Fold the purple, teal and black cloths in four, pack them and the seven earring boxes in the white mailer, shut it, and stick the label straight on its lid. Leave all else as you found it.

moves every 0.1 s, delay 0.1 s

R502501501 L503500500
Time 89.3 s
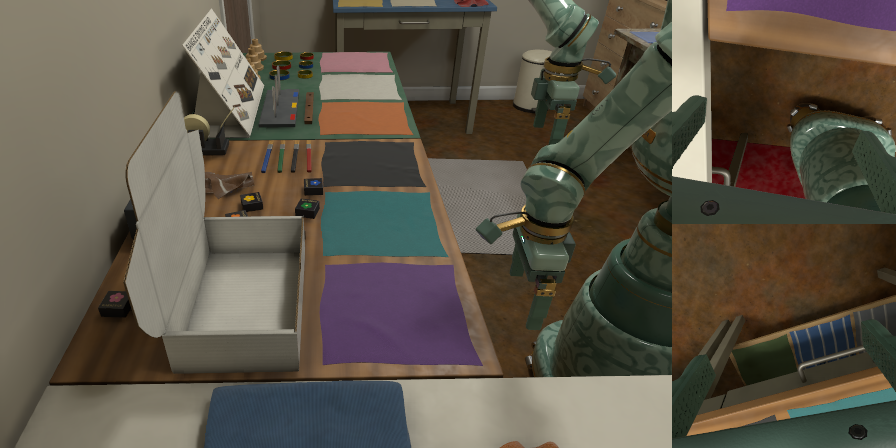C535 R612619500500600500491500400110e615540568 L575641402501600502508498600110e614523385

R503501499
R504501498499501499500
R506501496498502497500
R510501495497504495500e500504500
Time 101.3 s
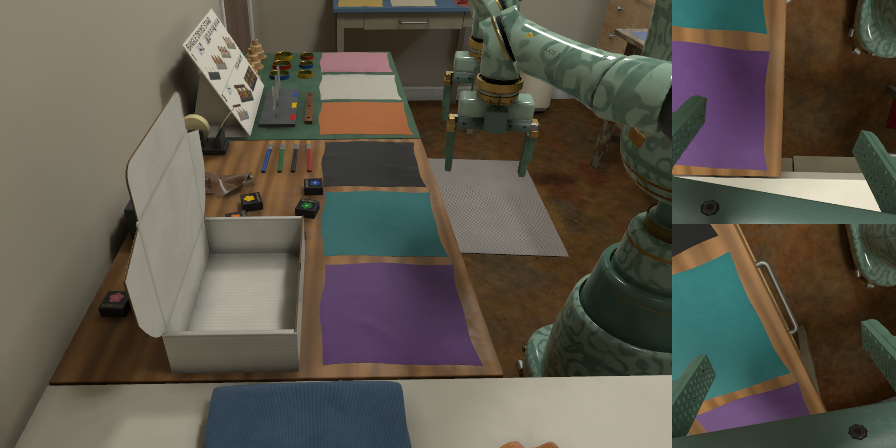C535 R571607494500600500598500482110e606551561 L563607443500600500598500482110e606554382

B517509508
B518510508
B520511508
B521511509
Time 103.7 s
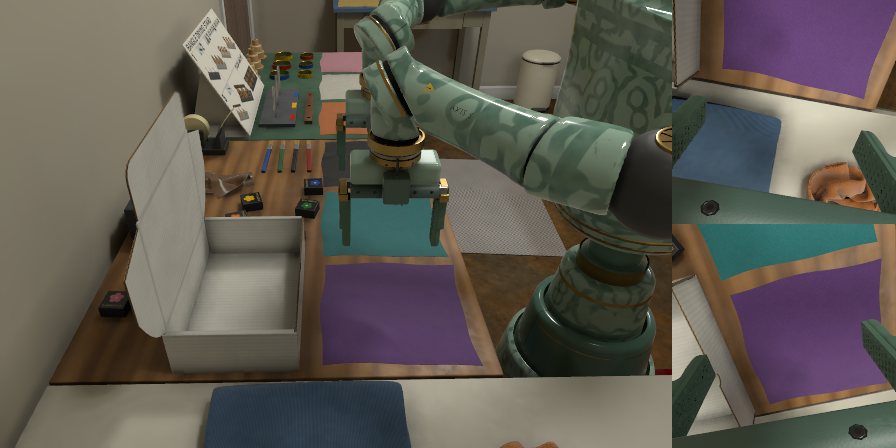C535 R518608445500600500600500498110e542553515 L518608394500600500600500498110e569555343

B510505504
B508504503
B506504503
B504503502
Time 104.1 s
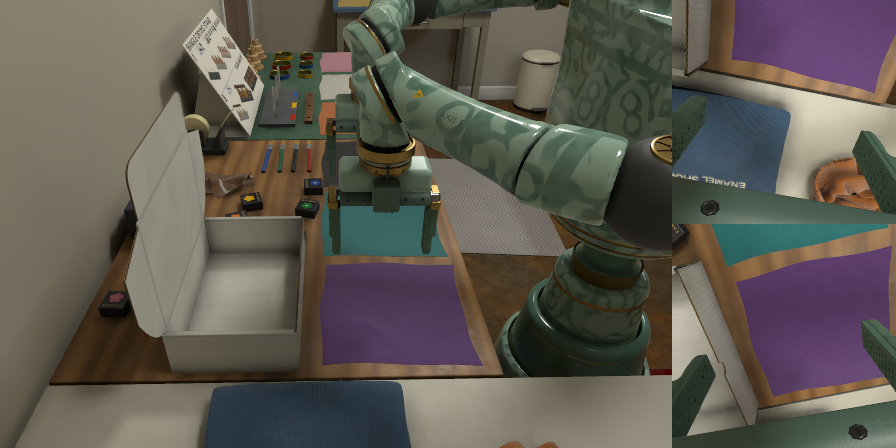C535 R515608441500600500600500499110e537553511 L515608390500600500600500499110e566555339

B503501501
hold
hold
hold
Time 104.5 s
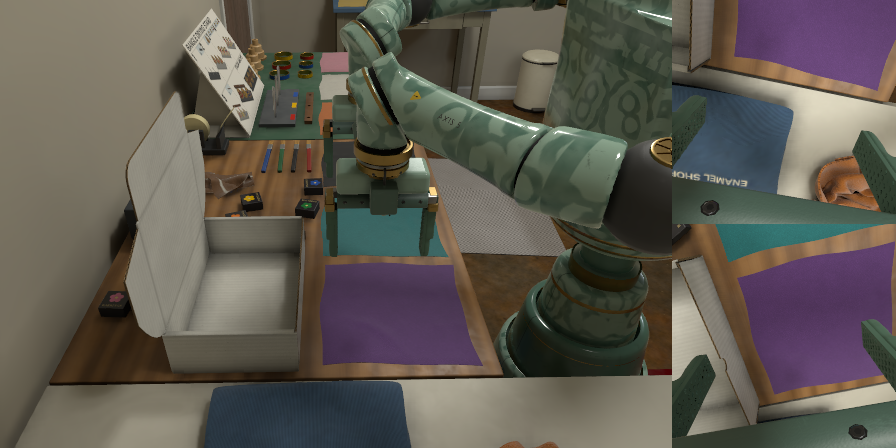C535 R514607440500600500600500499110e535553510 L514608389500600500600500499110e566555338

hold
hold
hold
hold
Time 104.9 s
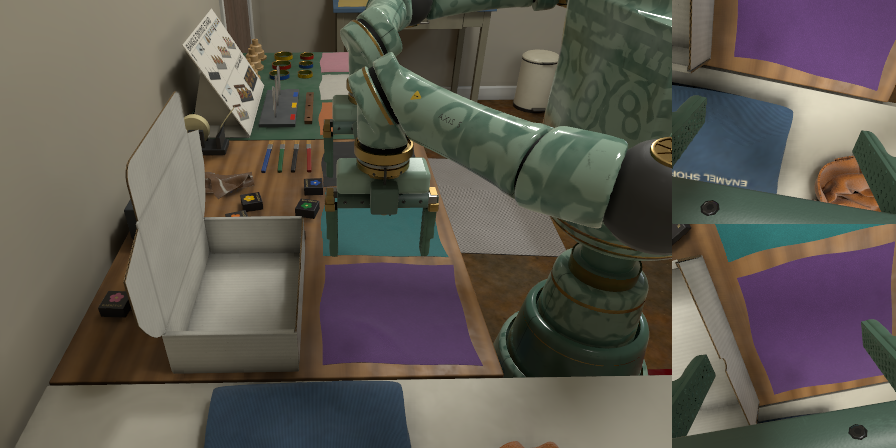C535 R514607440500600500600500499110e535553510 L514607389500600500600500499110e566555338

R501504500e499501500 L501504500e499502499
R500511500e497505501 L500511500e498507498
R500518500e495511501 L500518500e497513497
R500524500e494516501 L500524500e496518497
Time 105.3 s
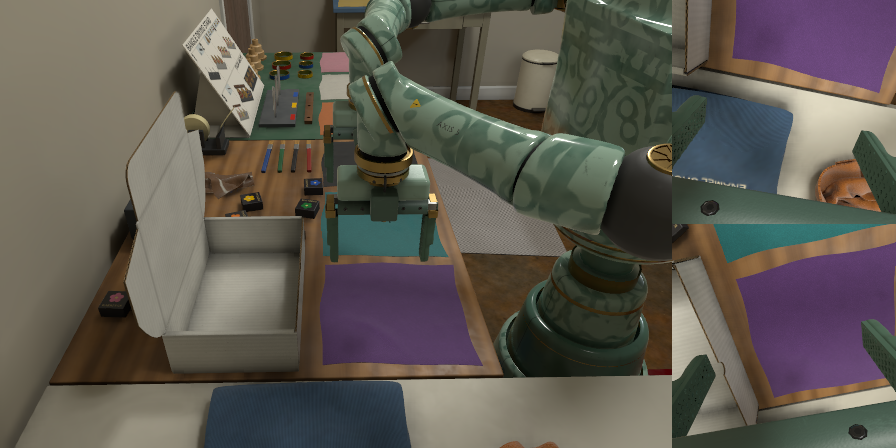C535 R514611440500600500600500499110e535554510 L515611389500600500600500499110e565557338

R500526500e494518501 L500526500e496521497
R500524500e494518501 L500524500e496520497
R500520500500500499500e494517501 L500520500e496518497
R501518500e494517501 L501518500500500499500e496518497
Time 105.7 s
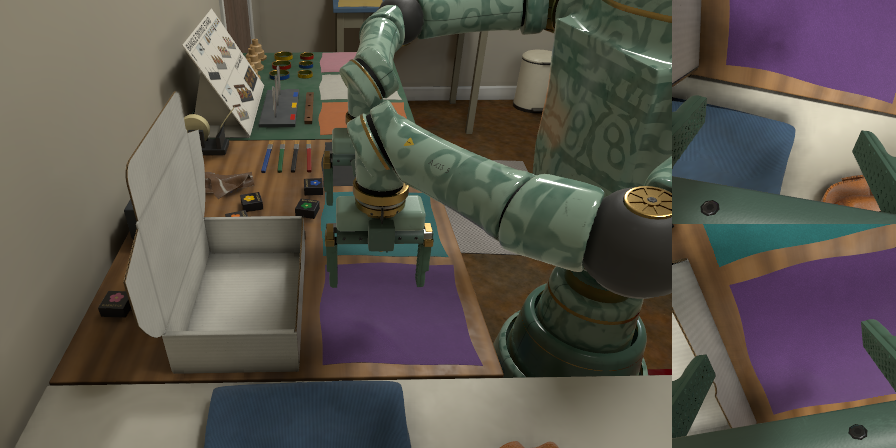C535 R514622440500600500600500499110e532562510 L514622389500600500600500499110e564565336

R501518500e494516501 L501518500e496518497
R500518500e494515501 L500518500e496517496
R501519500e493515501 L500519500e496517496
R501520500e493516502 L501520500e496518495
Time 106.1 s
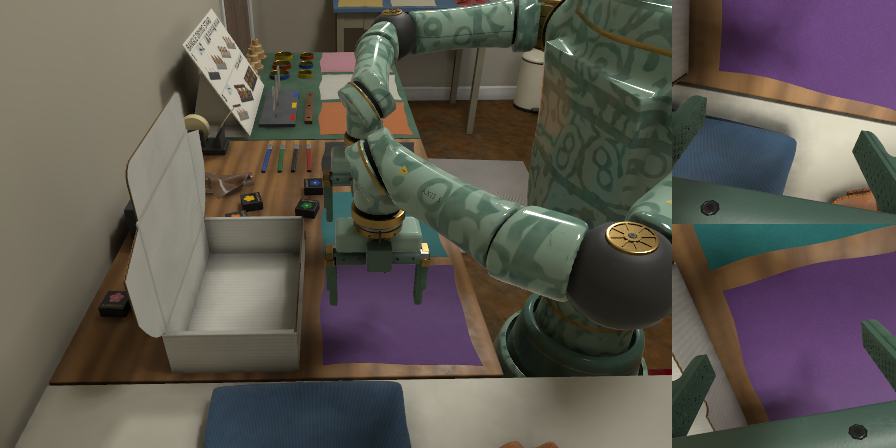C535 R514631440501600500600499499110e529569511 L514631389501600500600499499110e562573335

R500517500500500501500e493514502 L501517500e496517495
R500511500e493510502 L501511500500500501500e496513495
R501505500e495503501 L501505500e497506496
R501500500
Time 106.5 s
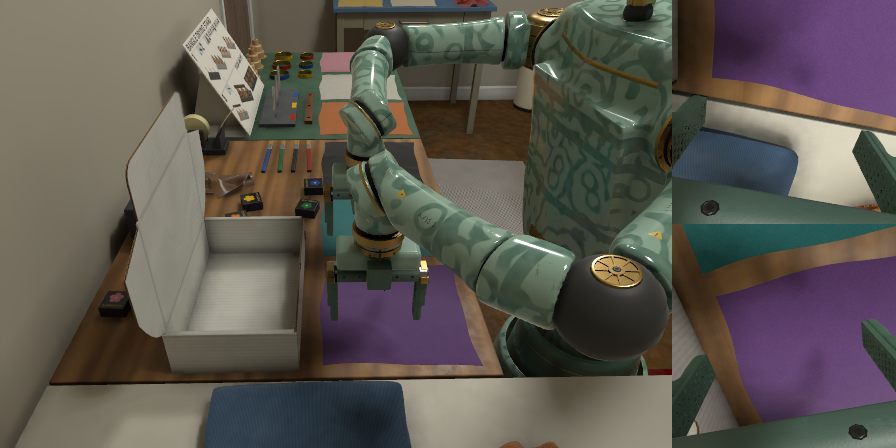C535 R514638440500600500600500499110e526575511 L515638389500600499600500499110e560580333

hold
hold
hold
R496507502500500500483 L495506501500500500483
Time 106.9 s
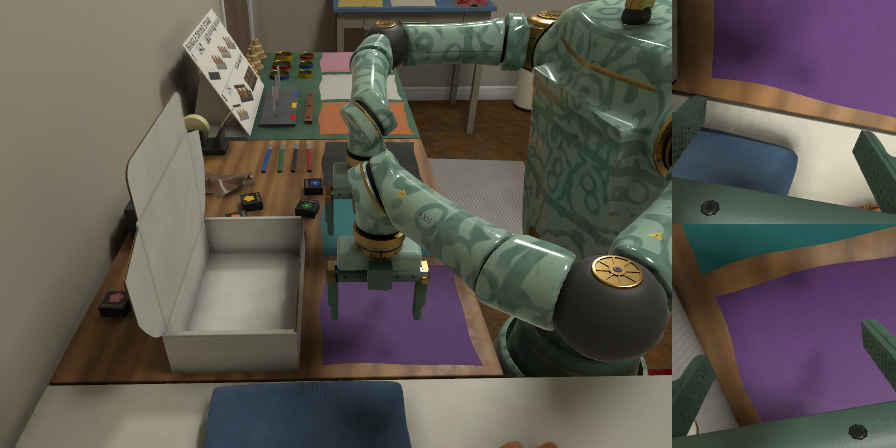C535 R514637440500600500600500499110e526574511 L515637389500600500600500499110e559580332

R492512504500500500465 L491512502500500500465
R490514504 L489514503
R490514504500500500478 L489514502500500500483
R491514503 L489513502
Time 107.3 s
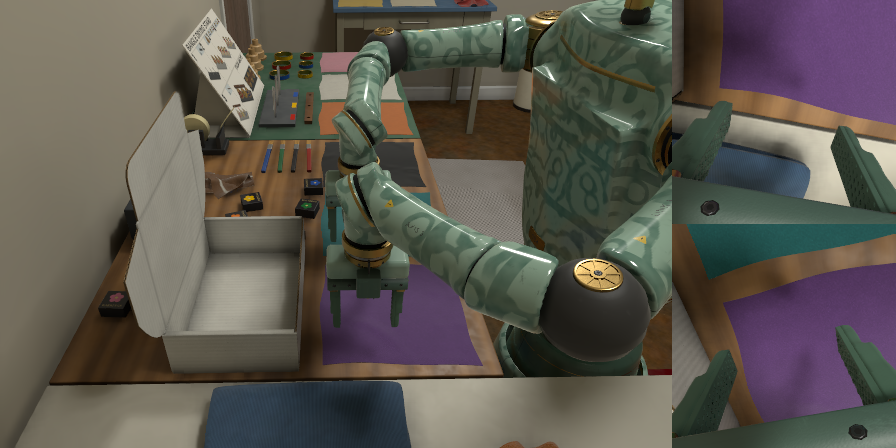C535 R510642441501600500600499499061e526577512 L510642390500600500600500499061e558583335

R490514504500500501482 L489513502500500501482
R490514504 L489514503
R491514504500500500497 L489514502500500500497
R493513502 L492514502
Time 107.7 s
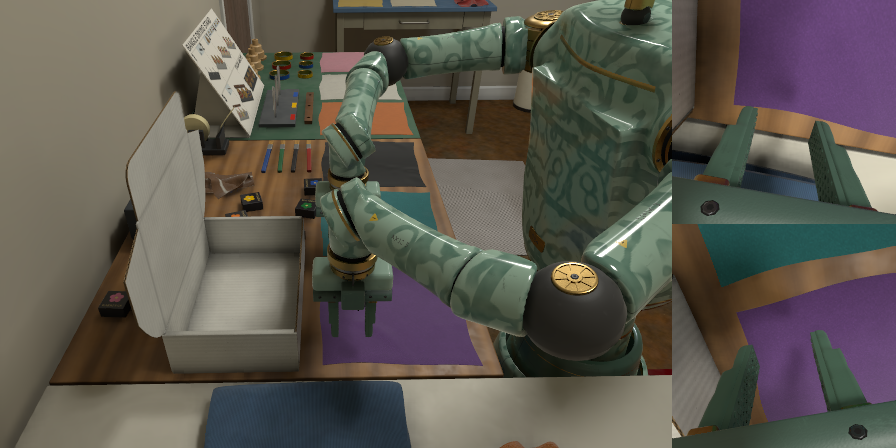C535 R506649443500600500600500499037e526582512 L505649391500600500600500499037e556587339

R495513500 L495513500
R496513500 L497512500
R496512500500500500495 L497513500500500501495
R497513500 L496513500
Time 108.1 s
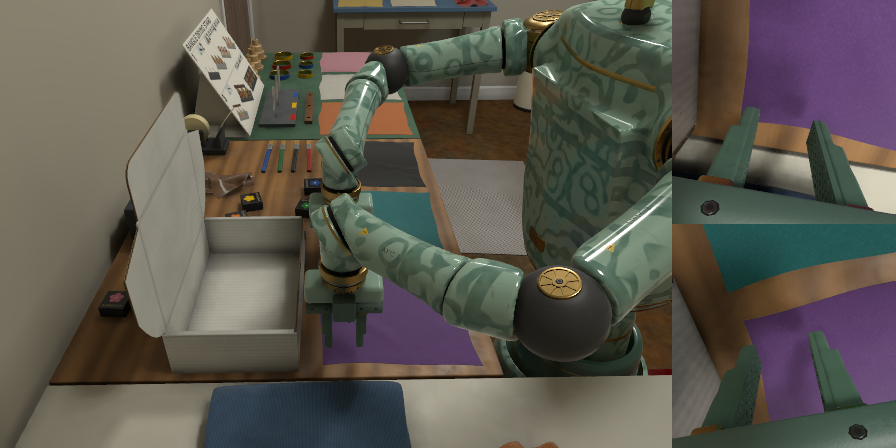C535 R503655443500600500600500499032e527586511 L503655391501600500600499499032e555591342

R496512500 L496512500
R498507500500500501500 L498507500
hold
hold
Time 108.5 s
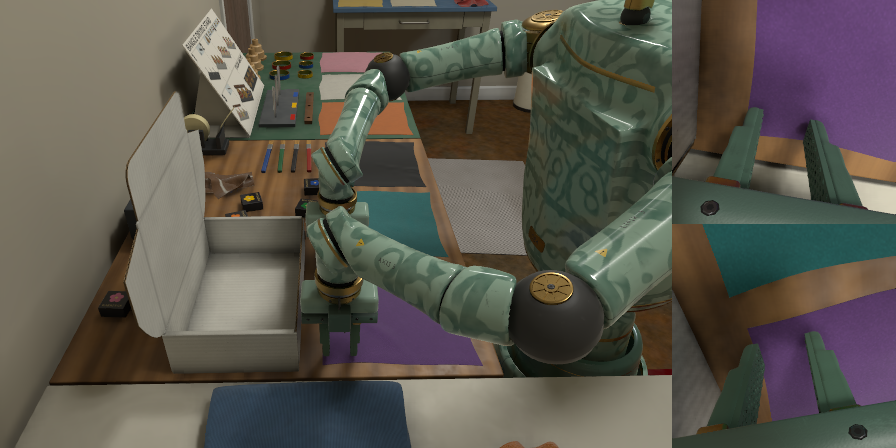C535 R502659443500600500600500499032e528589509 L501659391500600500600500499032e555594343

hold
hold
hold
R500499500 L500499500
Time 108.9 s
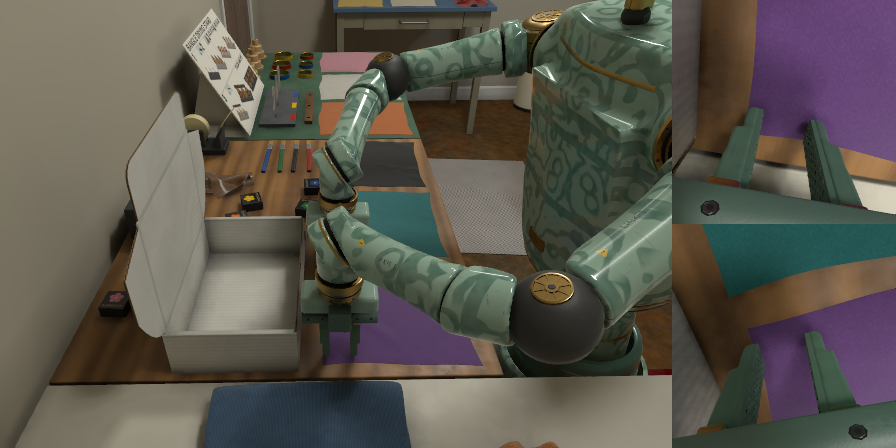C535 R502659443500600500600500499032e528589510 L501659391500600500600500499032e555594343

R499499501 L499499500
hold
hold
hold
